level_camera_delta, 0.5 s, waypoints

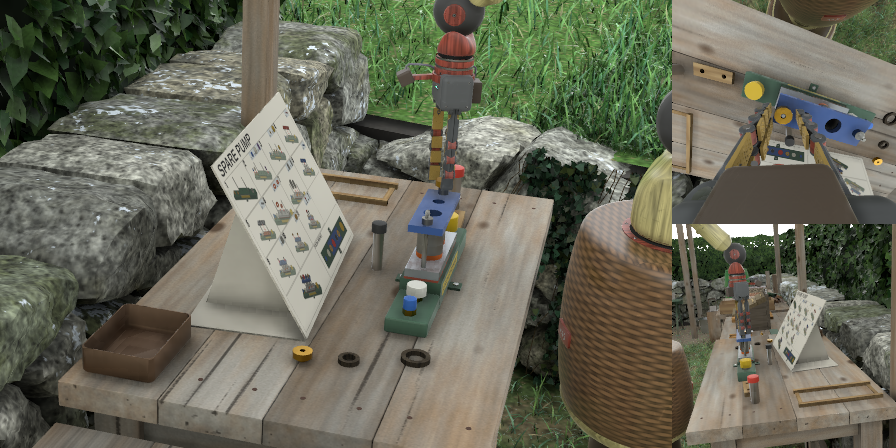R 215 628 1798, 0 100 0, 9 0 -100, 39. Base. Camera 804, 2 38 93, 100 -5 0

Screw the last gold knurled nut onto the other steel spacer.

R476448461500472501511 B500500500
